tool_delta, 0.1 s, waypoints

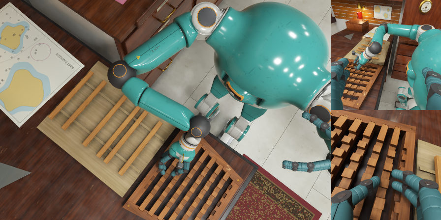R 17 1006 85, -39 76 -52, -91 -22 35, 20, tips 0 -19 145, 12 18 147, -12 18 147. L 354 709 139, -82 38 44, 46 -3 89, 126, tips 0 75 145, 12 -74 147, -12 -74 147. Base. Camera 1836, 0 95 30, 100 0 0

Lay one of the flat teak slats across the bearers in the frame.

R506510488500500500501t500500500i500500500m500500500 B499500500
